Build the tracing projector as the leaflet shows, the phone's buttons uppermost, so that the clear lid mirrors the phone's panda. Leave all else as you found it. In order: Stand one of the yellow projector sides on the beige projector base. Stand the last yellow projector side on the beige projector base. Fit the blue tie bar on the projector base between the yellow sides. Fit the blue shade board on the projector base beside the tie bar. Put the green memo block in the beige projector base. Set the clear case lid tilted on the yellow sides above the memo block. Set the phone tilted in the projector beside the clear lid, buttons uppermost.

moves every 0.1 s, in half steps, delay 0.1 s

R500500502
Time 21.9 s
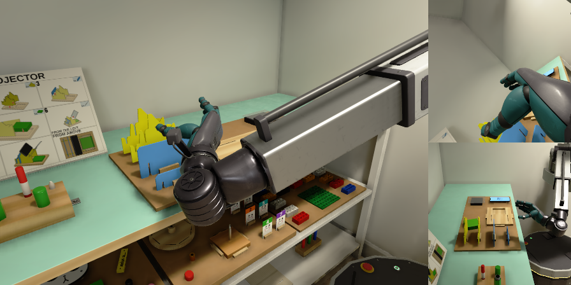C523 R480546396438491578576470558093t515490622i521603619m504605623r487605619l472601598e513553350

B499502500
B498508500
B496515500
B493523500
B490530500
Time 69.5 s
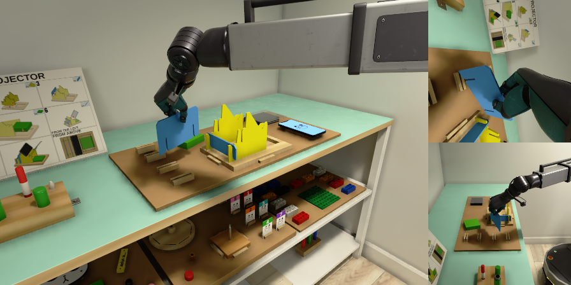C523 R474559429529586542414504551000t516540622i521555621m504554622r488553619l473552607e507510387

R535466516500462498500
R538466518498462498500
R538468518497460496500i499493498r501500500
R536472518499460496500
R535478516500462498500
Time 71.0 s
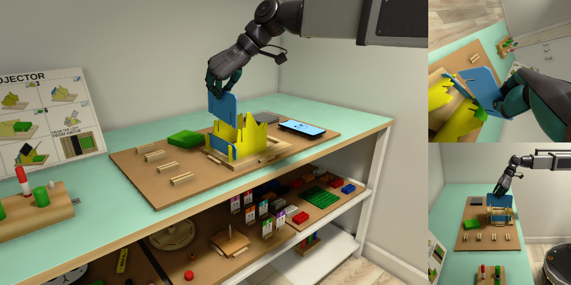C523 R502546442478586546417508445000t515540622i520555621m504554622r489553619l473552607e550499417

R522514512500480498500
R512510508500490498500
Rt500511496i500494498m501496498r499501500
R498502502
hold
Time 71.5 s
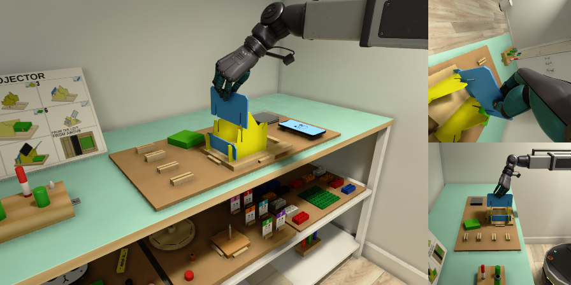C523 R506548443473586542424508435000t515540622i520555621m504554622r488553619l473552607e554500424

hold
hold
R502508502494504501500
R503520504490508500500
R503536504
R500546502498504500500
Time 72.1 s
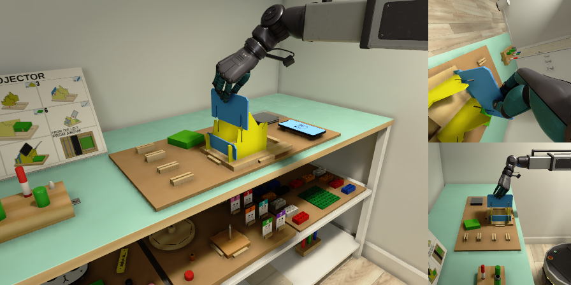C523 R506550444474588540423506437000t515540622i521555621m505554622r488554619l473552607e554502425

R500542500
R500532500500500500500
R498516500
hold
hold
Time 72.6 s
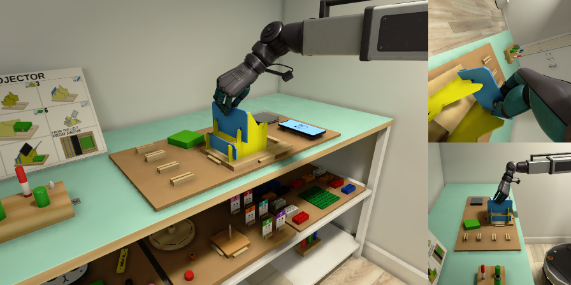C523 R506559444475588540422505438000t515540622i521555621m505554622r488554619l473552607e554509425

hold
R500502500
R500504500
R500506500
R500508502
R500510502
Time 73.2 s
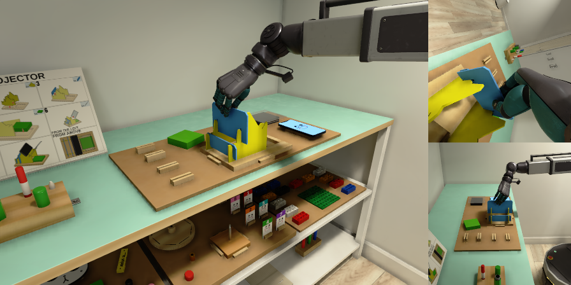C523 R506560444475588540422505438000t515540622i521555621m505554622r488554619l473552607e554510424

R498510500
R498510500
R500510500
R500510502
R500510502
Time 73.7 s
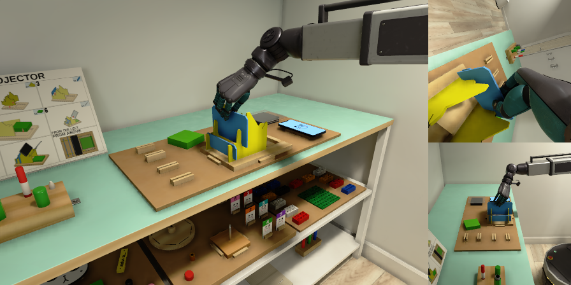C523 R506562443475588540422505438000t515540622i521555621m505554622r488554619l473552607e554512425

R498510502
R498510500
R500512500
R500512500
R500510500
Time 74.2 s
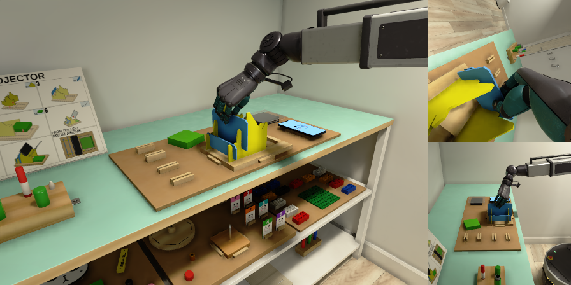C523 R506565444475588540422505438000t515540622i521555621m505554622r488554619l473552607e554514425

R498508500
R498510502
R500510502
R500510500
R500510500
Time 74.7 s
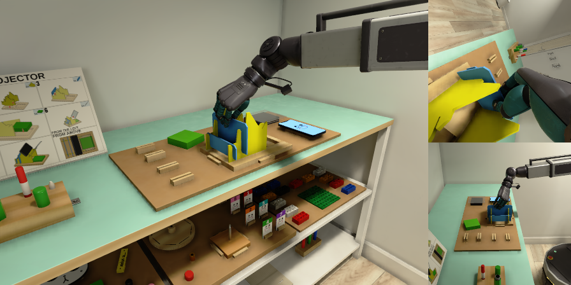C523 R506568444475588540422505438000t515540622i521555621m505554622r488554619l473552607e554517425

R498512500
R498510502
R498508502
R500504500
R498500500
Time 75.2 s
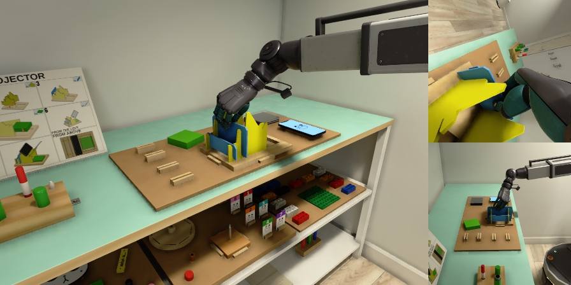C523 R506570444475588540422505438000t515540622i521555621m505554622r488554619l473552607e554519425

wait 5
Rt501510496i500495498m500497499
R500500500t500504499i500498500m500499500
Rt500499500i499500500m500501500
Ri500501500r500501500l500501500
Rr500502500
Rt500499500m500501500l500502500
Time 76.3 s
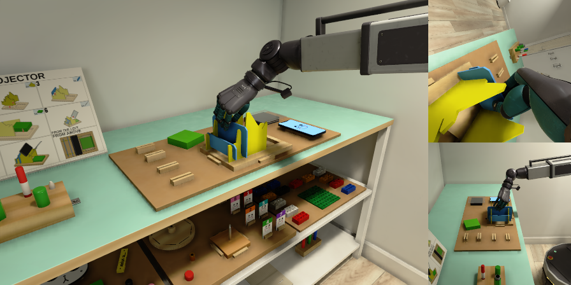C523 R506570443475588540422505438002t515538622i520556621m505555623r488554619l473552607e554518425

Rt500498500i500502501m500503500r500503500l500503501
Rt500494499i500506501m500506500r500506500l499507501
Rt500491499i500509501m500509500r500509500l500512501
Rt500490500i500511501m500511500r500512501l500512501
Rt500489500i500512500m500512500r500511500l500514500
Rt500489500i500512500m500512500r500512500l499514499
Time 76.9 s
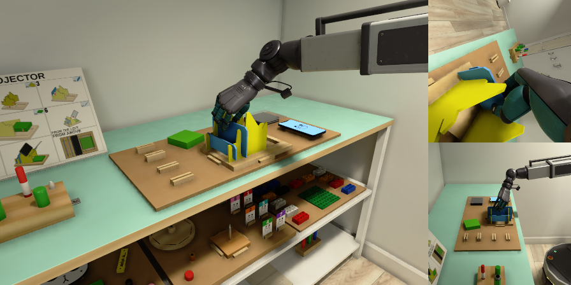C523 R506570443475588540422505438020t515530622i521565623m504564623r487565619l472564608e554518425

Rt500488500i500512500m500512500r500512500l501511499
Rt500488500i500511500m500511500r500512500l501511498
Rt500488500i500511500m500511500r500512500l500511497
Rt500488500i500511499m500511500r500511500l500511497
Rt500489500i500511499m500512500r500511500l499511496
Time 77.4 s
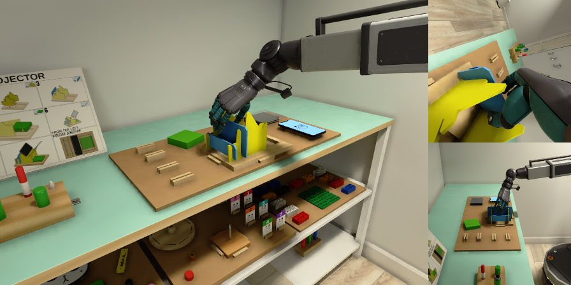C523 R506570443475588540422505438055t515512622i521583623m504583623r487583619l473582606e554518425

Rt500489500i500511498m500512500r500511500l499510496
Rt500489500i500510498m500511500r500512500l499510496
Rt500488500i500510497m500511500r500512500l500508496
Rm500508500r500506501l500506497
hold
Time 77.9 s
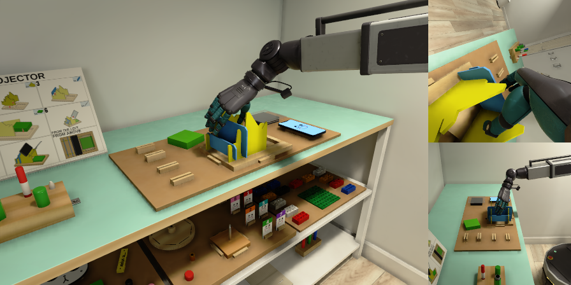C523 R506570443475588540422505438086t515497622i521598621m504599623r487599619l472597601e554518425

Rr500501500
hold
hold
hold
R500498502
R498480500
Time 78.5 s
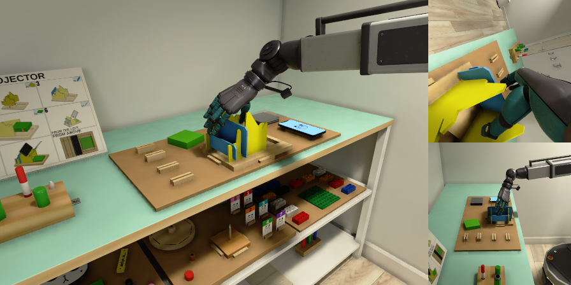C523 R506570443475588540422505438093t515490622i521603619m504605623r487605620l472601599e554518425

R496460499
R493440497
R493428497
R485428507496508503500
R473440521491518508500
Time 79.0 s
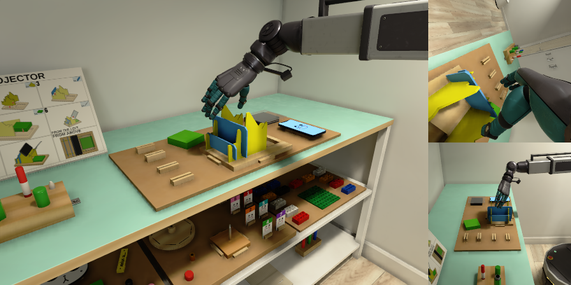C523 R505556443475588540421505439093t515490622i521603619m504605623r487605620l472601599e553509424

R465462535488524510500
R463484543484528513500
R461498545484532513500
R461502545484532513500
R459502544486532515500
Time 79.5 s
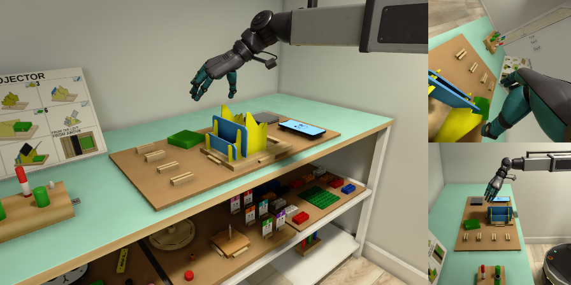C523 R496550452476591534409491460093t515490622i521603619m504605623r487605620l472601599e548504430

R459502546486532515500
R461504543484532513500
R463506543484532511500
R464512539483534509500
R466516536483534507500
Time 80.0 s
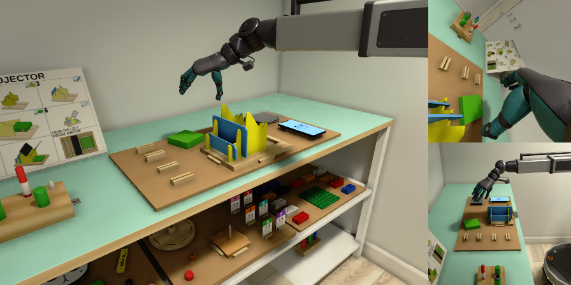C523 R485551463475593528403477490093t515490622i521603619m504605623r487605620l472601599e541507437

R469524532483532505500
R470530526482532503500
R475536521482532499500
R478542516481530495500
R480548514480530491500
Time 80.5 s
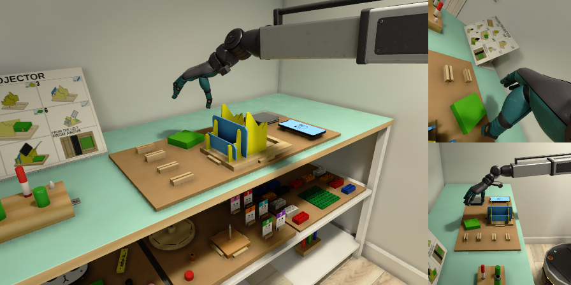C523 R478558470481597518406477523093t515490622i521603619m504605623r487605620l472601598e532512440

R481550509478530492500
R483552507478528492500
R485552509478528490500
R485554509478528490500
R485554509478526490500
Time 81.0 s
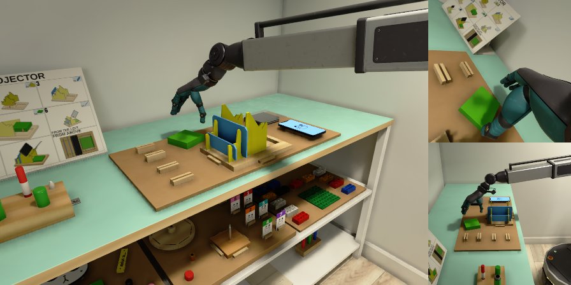C523 R474571472491600503413491548093t515490622i521603619m504605623r487605620l472601598e522520443

R489550506484518493500
R492540503491510497500
R498524500
hold
hold
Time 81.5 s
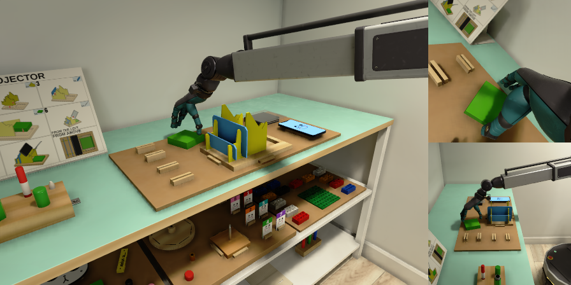C523 R472582473495600492420501561093t515490622i521603619m504605623r487605620l472601598e516527446

hold
R498514500
R498528500
R498534498
R498526500
R498514500
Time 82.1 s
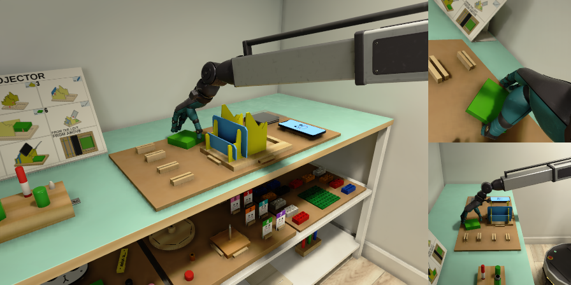C523 R472587472495600492420501561093t515490622i521603619m504605623r487605620l472601598e516531446

hold
hold
hold
Rt500504500i500497501m500496500r500497500l500498501
Rt500508500i500494502m500493500r500493500l500495503
Rt500510500i500491503m500490500r500491500l500493504
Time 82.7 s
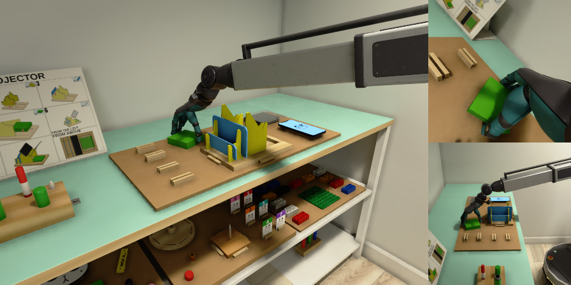C523 R472588472495600492420501561093t515492622i521602620m504603623r487603620l472600599e515533446

Rt500503500i500499500m500499500r500494499l500496502
Rt500506501i500498500m500500501r500499500
Rt500513501i500495501m500499500r500499500
Rt500516502i500493502m500497501r500497501
Rt500515501i500493502m500496500r500498501
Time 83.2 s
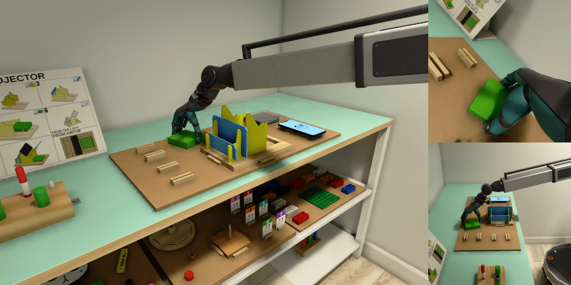C523 R472588472495600492420501560086t515497622i521599620m504599623r487599619l472595602e515533446

Ri500492502r500497501l500499500
R500502500r500498500
hold
hold
R500482500r501497501
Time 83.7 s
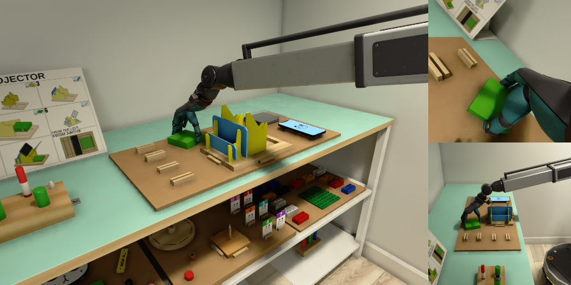C523 R472588472495600492420501560086t515498622i521599620m504599623r487599619l472594602e515533446

R502462502
R520454511500502500500
R542456521500504500500
R569470533500508502500
R589482541500510502500
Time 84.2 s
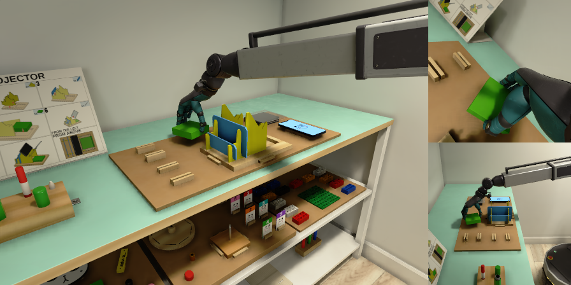C523 R477579475495600492422501562086t515498622i521599621m504599623r488599620l472594602e519526447

R598490548500510502500
R600492549500510502500
R600492547500510502500
R597492546500510502500
R600492539500510502500
